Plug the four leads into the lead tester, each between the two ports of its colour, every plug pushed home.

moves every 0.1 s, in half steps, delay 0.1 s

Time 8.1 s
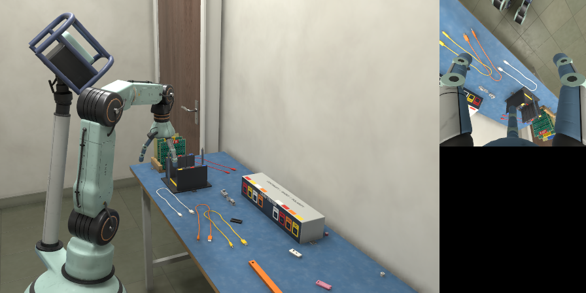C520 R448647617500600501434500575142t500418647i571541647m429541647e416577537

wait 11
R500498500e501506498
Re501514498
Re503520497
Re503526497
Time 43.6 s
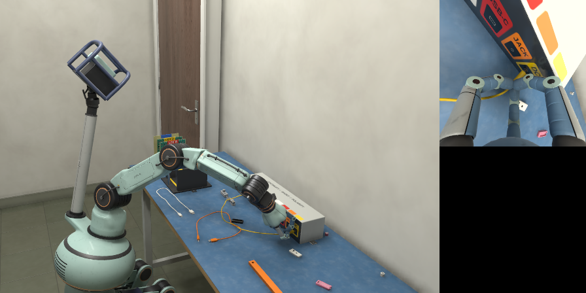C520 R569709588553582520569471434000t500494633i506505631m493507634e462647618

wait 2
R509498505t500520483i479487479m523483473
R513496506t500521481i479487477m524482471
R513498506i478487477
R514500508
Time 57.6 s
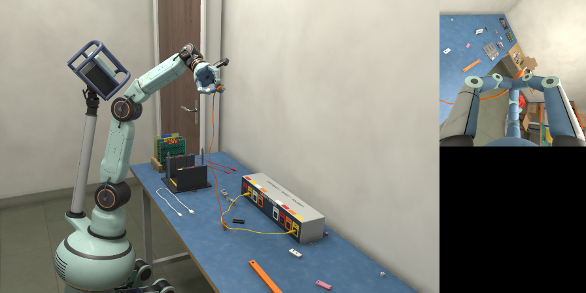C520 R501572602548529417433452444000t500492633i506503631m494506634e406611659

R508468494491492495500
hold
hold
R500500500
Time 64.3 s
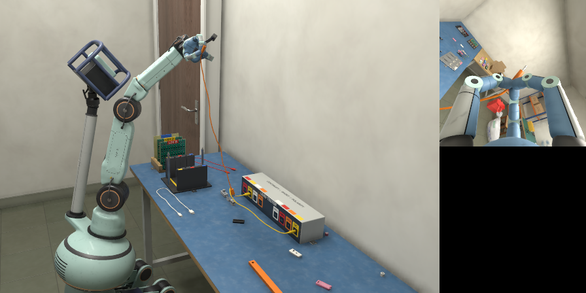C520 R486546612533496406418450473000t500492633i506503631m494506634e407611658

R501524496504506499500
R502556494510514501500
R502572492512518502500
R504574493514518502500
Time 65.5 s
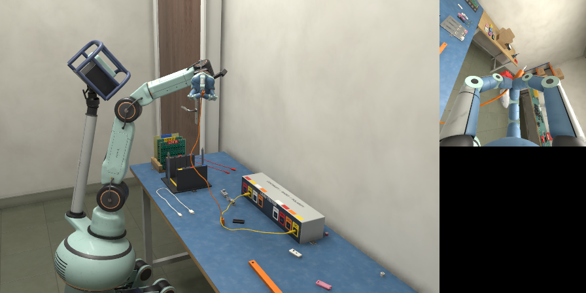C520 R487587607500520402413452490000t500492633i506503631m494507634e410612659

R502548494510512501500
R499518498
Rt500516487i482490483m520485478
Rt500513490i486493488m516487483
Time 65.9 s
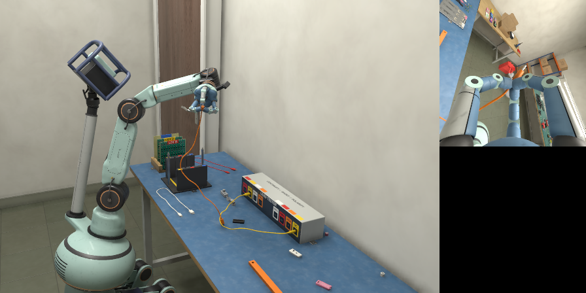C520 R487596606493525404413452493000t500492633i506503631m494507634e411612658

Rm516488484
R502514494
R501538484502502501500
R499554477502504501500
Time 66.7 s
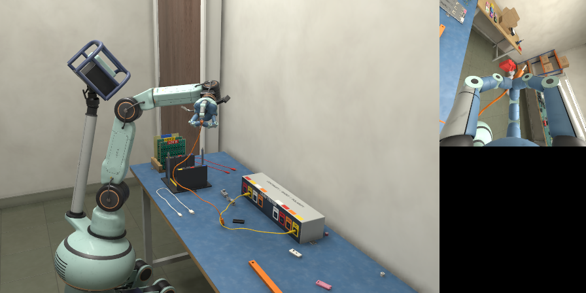C520 R487611600489526404412452497000t500492633i506503631m494507634e409611658

R498556479500504500500i485492488m517487483
R499558477502504501500i486493488m516488484
R501558477502504501500m517487483
R501542484m516487484
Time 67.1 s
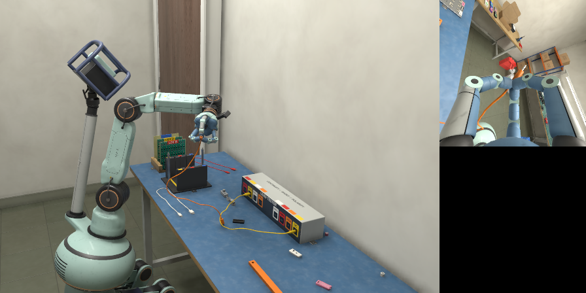C520 R487624595486526404413451499000t500492633i506503631m494507634e409612658

R500518494
hold
hold
hold
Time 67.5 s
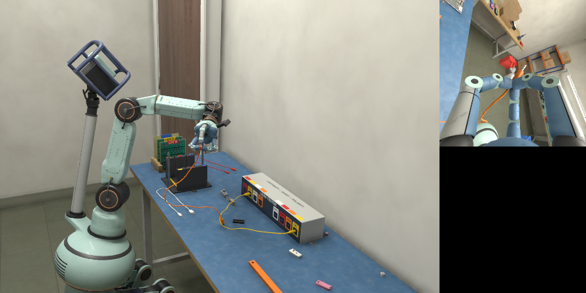C520 R487628594486526405413451500000t500492633i506503631m494507634e409612658

hold
R500498500500502500500
hold
hold
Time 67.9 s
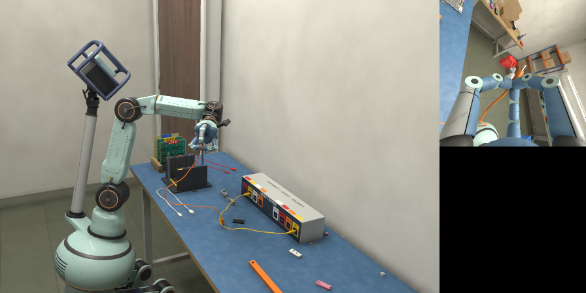C520 R487628594485526405413451500000t500492633i506503631m494507634e410612658

hold
hold
R520488508498494499500
R543472517496486499500
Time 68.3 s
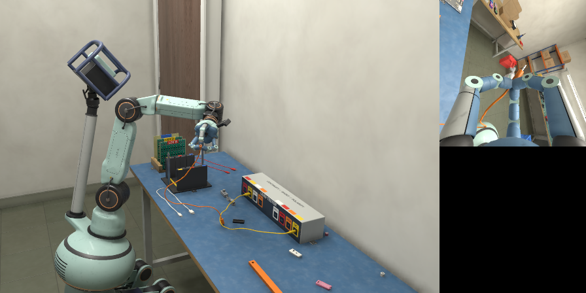C520 R487627594485526405413451500000t500492633i506503631m494507634e411612658

R559462524496482499500
R567456527496478501500t500514490m517487483
R573454527493474502500
R573454528492472500500t500515488i483491485m519486480
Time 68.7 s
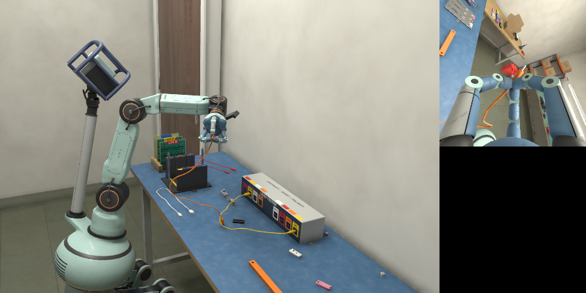C520 R501618599500523403413451489000t500492633i506503631m494507634e416613658

R571454528490472497500t500517486i481490482m521485477
R571456528490468499500i481489481m521484476
R573458528490466499500
R573460528490466497500
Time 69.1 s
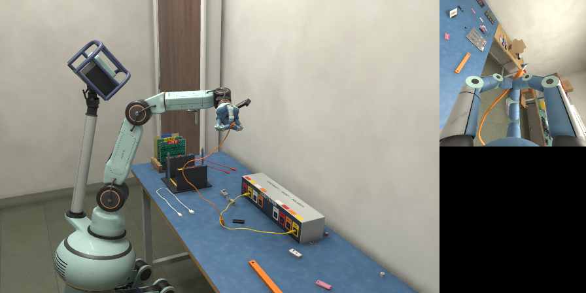C520 R518608606521517404417451473000t500492633i506503631m494507634e420615659

R575464529490466497500
R577466528491466495500
R579468528491466495500
R579472528491468495500
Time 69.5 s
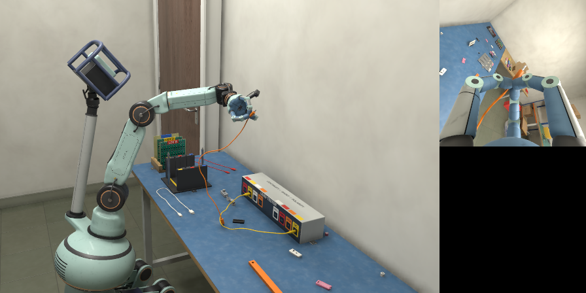C520 R535600613545510411425451456000t500492633i506503631m494507634e425616659

R579476528493470496500
R579478528493472496500
R581476529494474494500
R581478529495476494500
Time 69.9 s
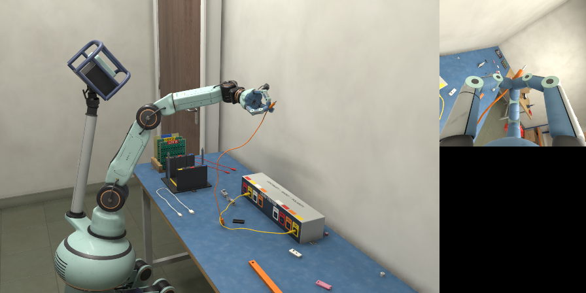C520 R553594620563504422434450444000t500492633i506503631m494507634e434621659

R568484525497482497500
R551488518497488497500
R526492510t500516487i482490484m520485479
R510498503t500513490i486492488m516487484
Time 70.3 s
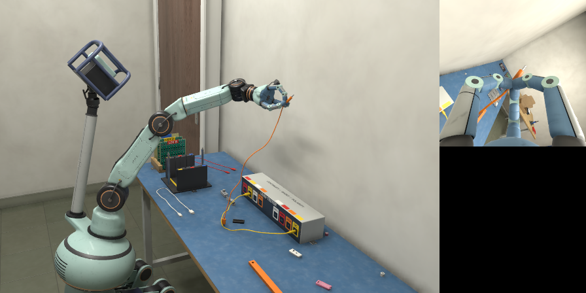C520 R567591625571500430439450438000t500492633i506503631m494507634e444627658

hold
hold
R500500500500498500500
hold
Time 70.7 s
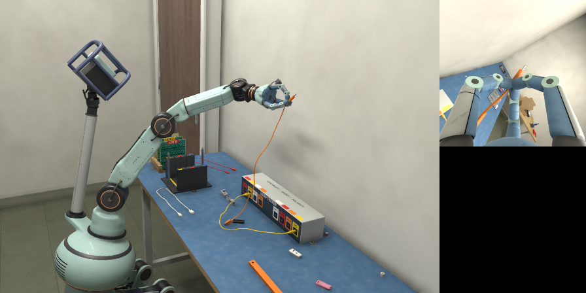C520 R567590626572500430439450438000t500492633i506503632m494507634e444627658

hold
R474492490495508503500
R448484480493514504500
R430478477490518505500
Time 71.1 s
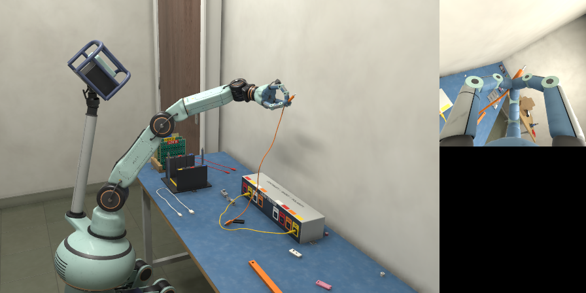C520 R563589624569499428438448441000t500492633i506503632m494507634e440624658

R425478473488520505500
R423476472486520504500t500514489i484491486m518486481
R423472472485520502500t500516487i482490484m520485479
R427466473485520502500t500517485i480489481m521484476
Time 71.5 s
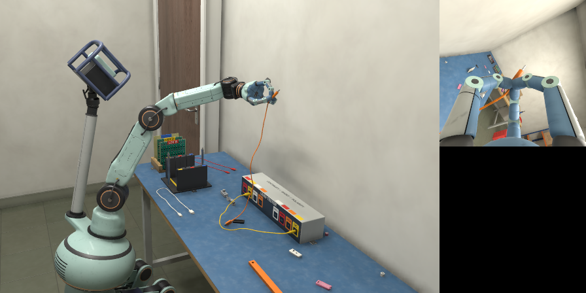C520 R546584617559493419432441456000t500492633i506503632m494507634e428617658

R432458477485522502500
R445444483485520500500t500516487i482490483m520485478
R457432489484520497500t500517486i481490482m521485477
R470424495484522497500t500514489i485492487m517487482
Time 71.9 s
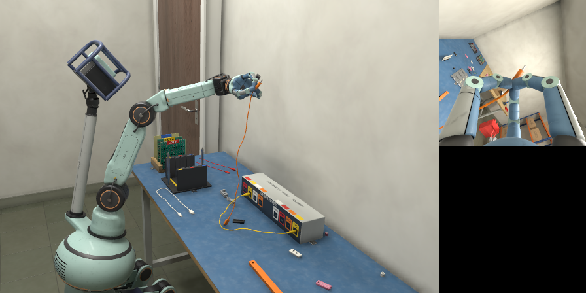C520 R532573613546484413427437473000t500492633i506503632m494507634e424616658

R479420500485522495500
R470426501485520493500t500515488i483491485m519485480
R451436502488520492500t500517486i481490482m521484477
R433454501488524490500i480489481m522484476
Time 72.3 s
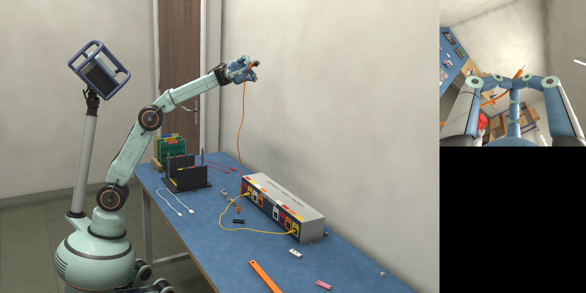C520 R525556612531473409422438492000t500492633i506503632m494507634e433620658

R423474500491526489500
R419490498493528488500
R415498497497530489500
R416504495499532489500
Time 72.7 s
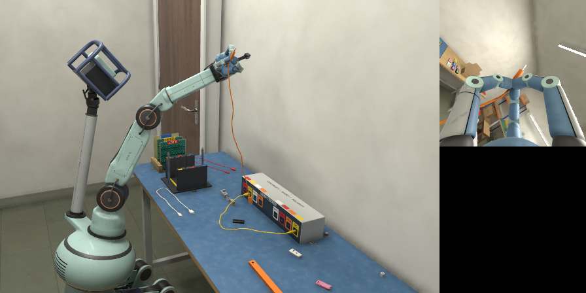C520 R507551612510466407417445512000t500492633i506503632m494507635e427617658

R418506496499532489500
R430506497499528489500
R444504498500522492500
R470502497502514494500
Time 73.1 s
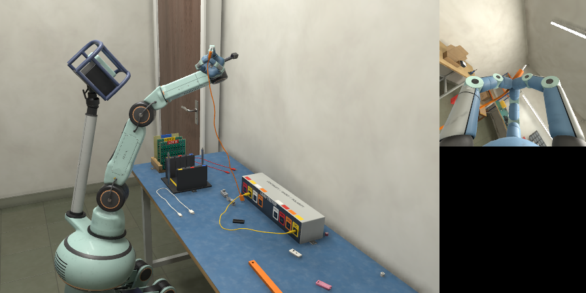C520 R489551611487465407418451530000t500492633i506503632m494507635e422615658

R490500499t500516487i482490483m520485478
Rt500513490i485492488m516487483
hold
hold
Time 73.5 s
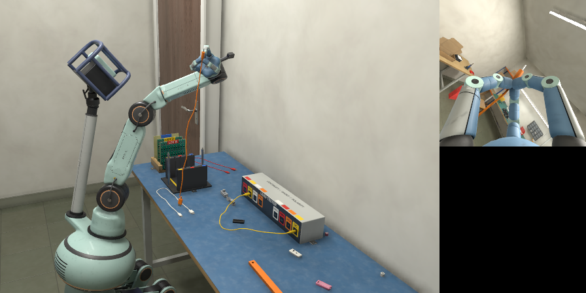C520 R487552610483466408418453533000t500492634i506503632m494507635e423615658

hold
hold
hold
hold
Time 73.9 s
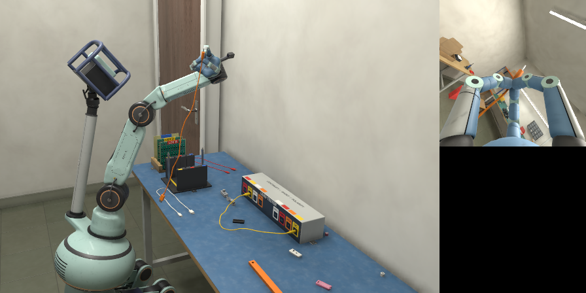C520 R487552610483466408418453533000t500492634i506503632m494507635e423615658

hold
hold
hold
hold
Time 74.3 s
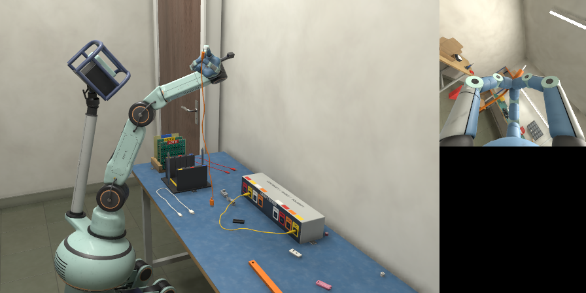C520 R487552610483466408418453533000t500492634i506503632m494507635e423615658

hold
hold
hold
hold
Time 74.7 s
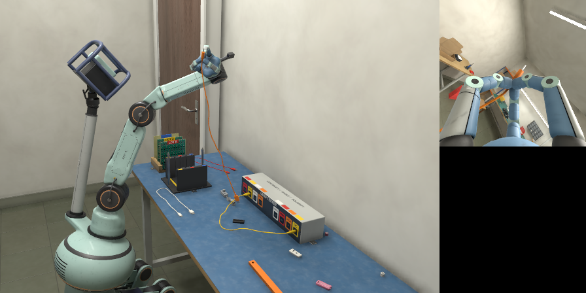C520 R487552610483466408418453533000t500492634i506503632m494507635e423615658

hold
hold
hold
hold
